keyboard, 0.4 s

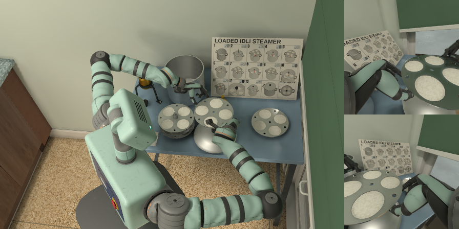R 81 1234 896, -32 78 53, 84 -2 54, 28, tips 13 11 104, 13 67 105, 5 37 62. L -10 1233 1034, 36 79 -50, -83 2 -56, 28, tips 13 -11 105, 12 -67 105, 6 -37 62. Base. Camera 1412, -9 78 62, 99 12 0

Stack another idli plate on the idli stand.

R> x1 thumb -1 0 1 index -1 1 1 L> x1 thumb 0 0 -1 B -13 10 2.2
